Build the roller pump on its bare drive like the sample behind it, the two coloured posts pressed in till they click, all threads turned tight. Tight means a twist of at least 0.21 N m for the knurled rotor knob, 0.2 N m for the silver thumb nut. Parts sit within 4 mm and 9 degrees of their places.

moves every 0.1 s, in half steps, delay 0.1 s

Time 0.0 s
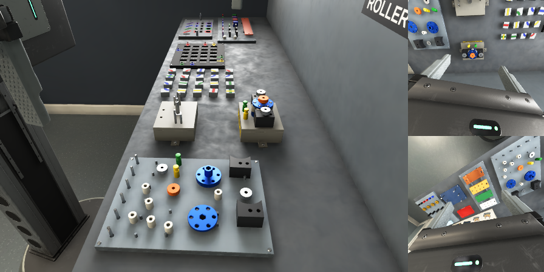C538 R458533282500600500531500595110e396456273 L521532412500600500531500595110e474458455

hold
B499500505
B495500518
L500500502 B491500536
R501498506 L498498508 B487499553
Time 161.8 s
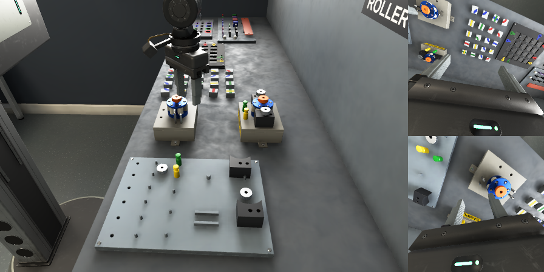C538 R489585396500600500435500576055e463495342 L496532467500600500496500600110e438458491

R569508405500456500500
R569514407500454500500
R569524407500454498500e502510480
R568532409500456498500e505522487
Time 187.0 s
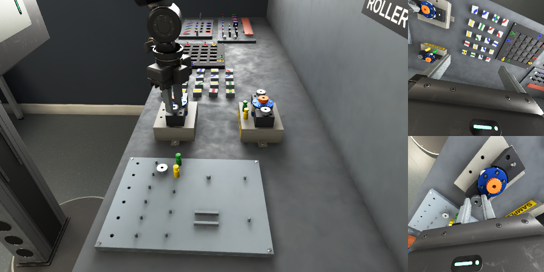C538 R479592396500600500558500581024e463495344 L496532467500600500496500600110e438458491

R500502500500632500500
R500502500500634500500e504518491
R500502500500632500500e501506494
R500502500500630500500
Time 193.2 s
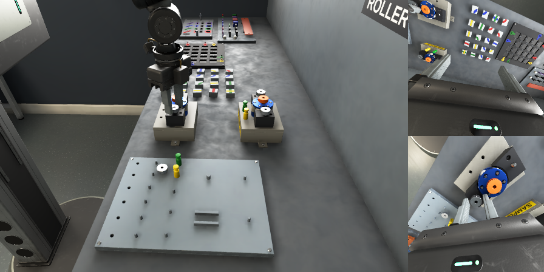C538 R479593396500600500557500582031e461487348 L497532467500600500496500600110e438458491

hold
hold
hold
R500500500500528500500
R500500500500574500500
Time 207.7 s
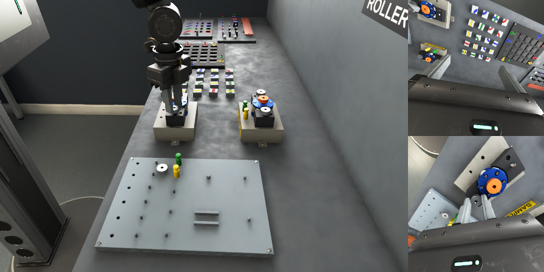C538 R479592396500600500558500581025e460485349 L497532467500600500496500600110e438458491

R500500498500612500500
R500500498500628500500
R500500498500630500500
R498500498500632500500
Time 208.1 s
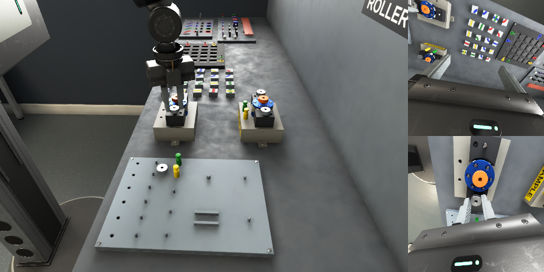C538 R479592396500600500598500521025e462490346 L497532467500600500496500600110e438458491

R498500498500632500500
R498500498500632500500
R498500498500632500500e506524489
R498500498500630500500
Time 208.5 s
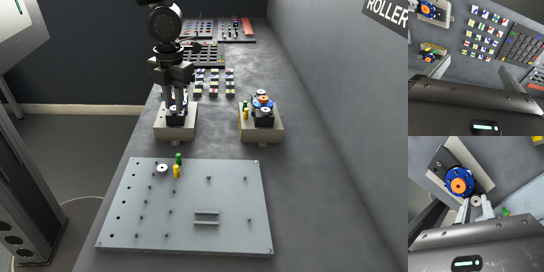C538 R479592396500600500578500437025e463496343 L497532467500600500496500600110e438458491

R498500500500632500500
R498500500500632500500e501508494
R498500500500630500500
R496500499500632500500e500498502
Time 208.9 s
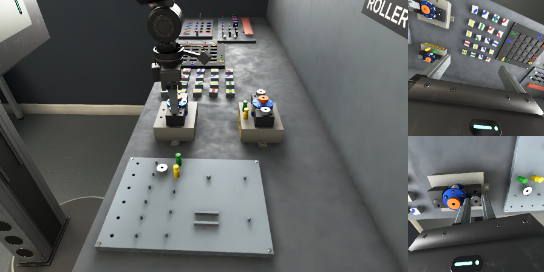C538 R479593396500600500501500400025e464500342 L497532467500600500496500600110e438458491

R498500500500632500500e500500498
R498500500500632500500e498490500
R498500500500632500500e500500500
R498500502500632500500e500500498
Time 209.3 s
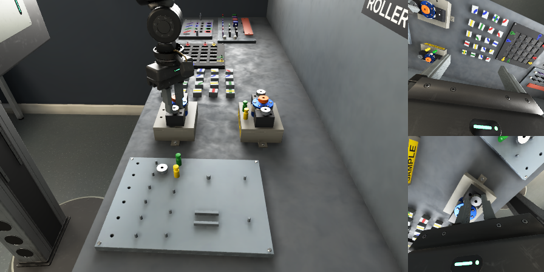C538 R479593396500600500423500437025e464500342 L497532467500600500496500600110e438458491

R498500502500632500500e500500498
R498500502500634500500e500500500
R498498502500632500500e500498502
R500498502500632500500e501504496
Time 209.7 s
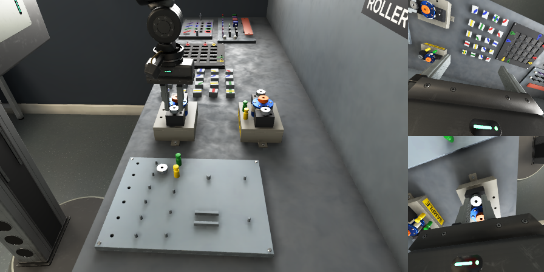C538 R479593396500600500402500520025e464500342 L497532467500600500496500600110e438458491

R500498502500632500500e500498502
R500498500500630498500e501504496
R500498500500606498500
R500498500500558500500
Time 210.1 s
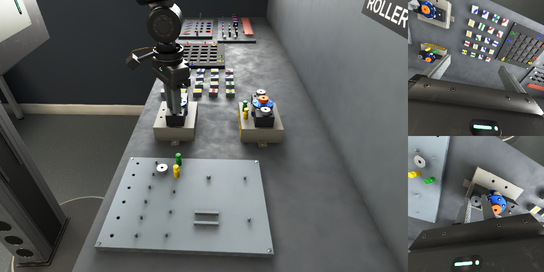C538 R479593396500600500453500588025e464500342 L497532467500600500496500600110e438458491

hold
hold
hold
R500498500500500498510
R500498500500500498506
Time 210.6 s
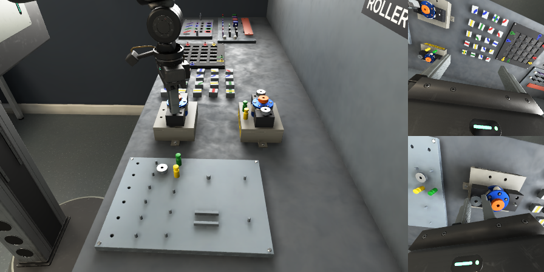C538 R479593396500600500467500594025e464502341 L497532467500600500496500600110e438458491

hold
hold
R500500500500474500500
R500500500500426500500e497480507
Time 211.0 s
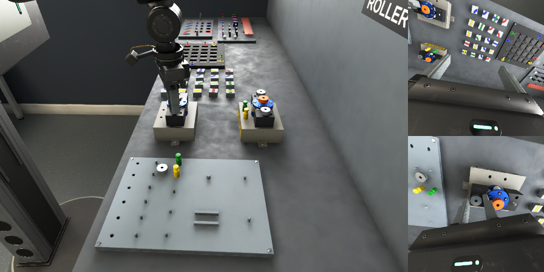C538 R479592396500600500467500595031e464501341 L497532467500600500496500600110e438458491

R500500500500386500500
R500500500500370500500
R498500500500368500500e493472513
R500500500500368500500
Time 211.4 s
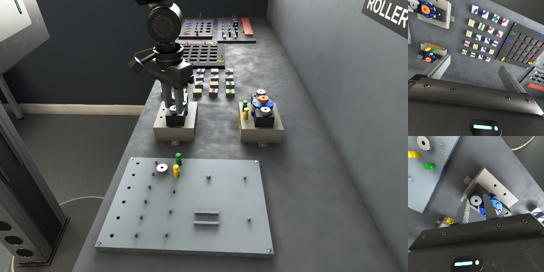C538 R479593396500600500418500557031e464498342 L497532467500600500496500600110e438458491

R500500500500368500500
R500500500500368500500e491470517
R498498500500368500500
R498498500500368500500
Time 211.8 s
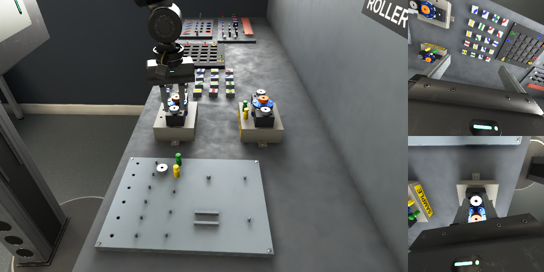C538 R479593396500600500404500472031e462492345 L497532467500600500496500600110e438458491

R500498500500370500500
R500500500500368500500
R500500500500368500500e495484507
R500500500500368500500e500498502
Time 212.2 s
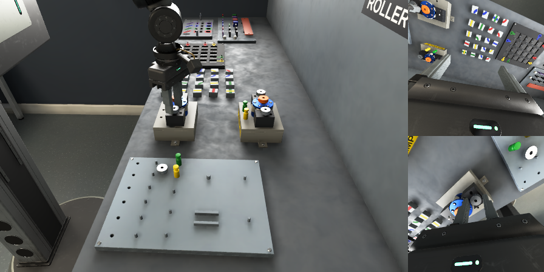C538 R479592396500600500462500408031e460487348 L497532467500600500496500600110e438458491

R500500500500370500500
R500500500500370500500e500502498
R500498500500370500500
R498500500500368500500e501502494
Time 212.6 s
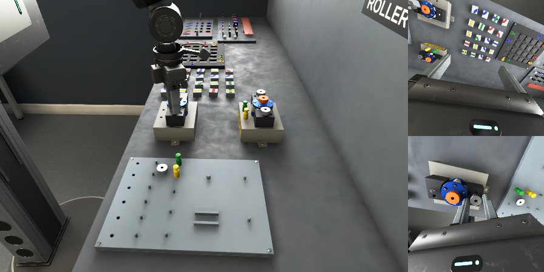C538 R479592396500600500547500412031e460486349 L497532467500600500496500600110e438458491

R500500500500368500500
R500500500500368500500e503504496
R500500500500370500500e502506498
R500500500500370500500e501504494
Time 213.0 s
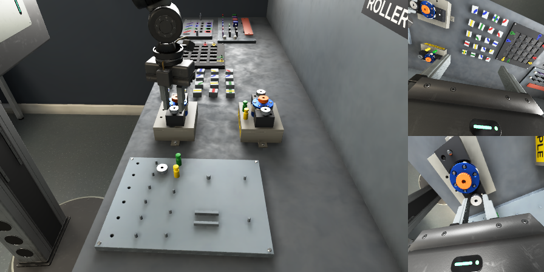C538 R479592396500600500598500482031e460486349 L497532467500600500496500600110e438458491

R500500500500368500500e498496500
R500498500500368500500e498494500
R498500500500394500500
R498500500500440500500
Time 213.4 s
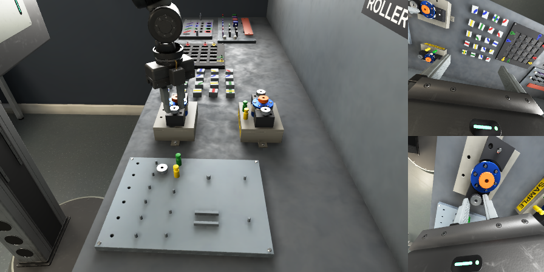C538 R479592396500600500577500564031e460486349 L497532467500600500496500600110e438458491

hold
hold
hold
hold
R500500500500500500469
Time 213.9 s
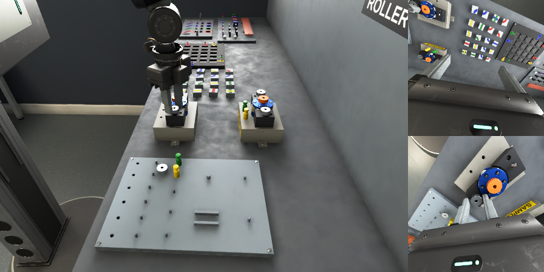C538 R479592396500600500557500582031e460485349 L497532467500600500496500600110e438458491

hold
hold
hold
R500500500500508502500
R500500500500548502500
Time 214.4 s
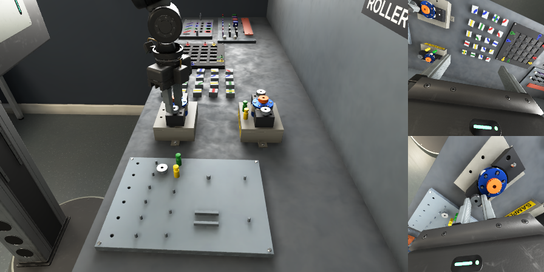C538 R479592396501600500557500582025e460485349 L497532467500600500496500600110e438458491

R500500500500594500500
R500500500500622500500
R500500500500628500500
R498500500500626500500
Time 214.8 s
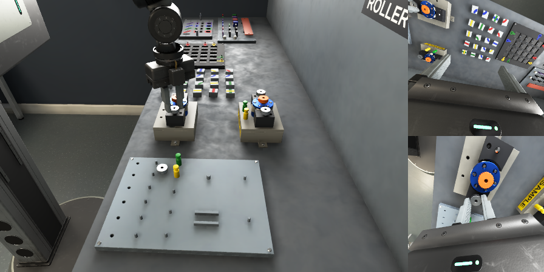C538 R479593396500600500590500543025e461489347 L497532467500600500496500600110e438458491

R498500500500626500500
R498500500500628500500e507524487
R498500500500626500500
R498500500500628500500
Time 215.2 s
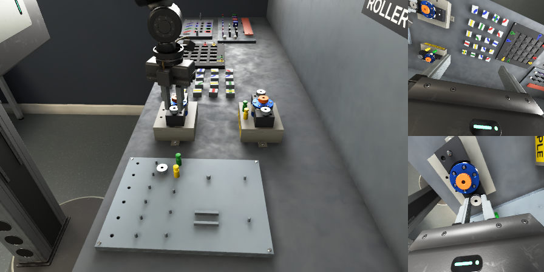C538 R479593396500600500592500461025e463494344 L497532467500600500496500600110e438458491

R498500500500628500500
R498500500500628500500
R498500500500628500500e503512496
R498500500500628500500e500498498
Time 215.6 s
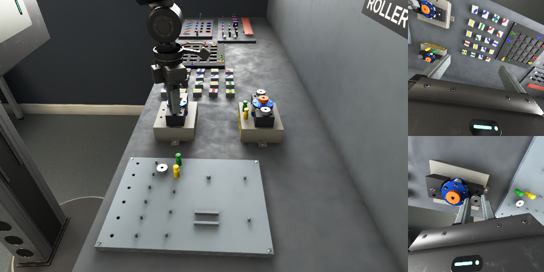C538 R479593396500600500540500408025e464500342 L497532467500600500496500600110e438458491

R498498500500626500500e500498502
R498498500500626500500e500500502
R498498500500628500500e500500502
R498498500500628500500e499494504
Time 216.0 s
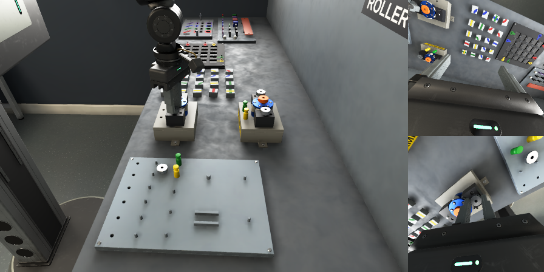C538 R479593396500600500448500415025e464500342 L497532467500600500496500600110e438458491

R498498500500630500500e500502498
R498498500500630500500e500498502
R498500500500630500500e500502498
R498500498500628500500e500496502
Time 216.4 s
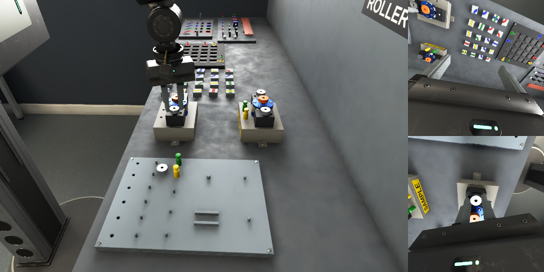C538 R479593396500600500401500485025e464500342 L497532467500600500496500600110e438458491

R498500498500628500500e500502498
R498500500500628500500
R500500502500626500500e500502498
R500500502502602500500
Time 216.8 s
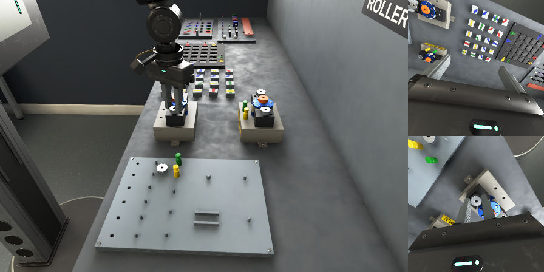C538 R479593396500600500423500564025e464500342 L496532467500600500496500600110e438458491

R500500500500572500500e500498502
R498498500500538500500
hold
hold
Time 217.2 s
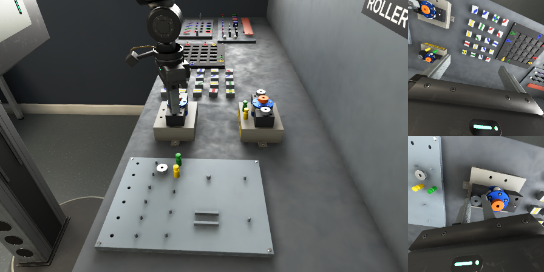C538 R479593396500600500465500594024e464500342 L497532467500600500496500600110e438458491

hold
R500498500500502500510
R500498500500502500507
hold
hold
